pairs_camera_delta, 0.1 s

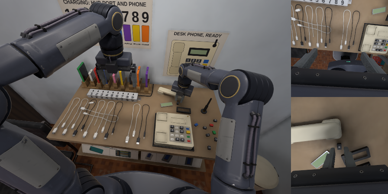R 206 16 798, 0 66 75, 90 33 -29, 22. L -104 -58 510, 0 66 75, 99 9 -8, 110. Base. Camera 1512, 0 -66 -75

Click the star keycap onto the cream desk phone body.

R: position x=+0 y=+12 z=+16 rotation rx=-0.1 ry=+0.0 rz=+0.0 | L: position x=+0 y=+0 z=+0 | base forward=+0 left=+0 turn_left=+0.0
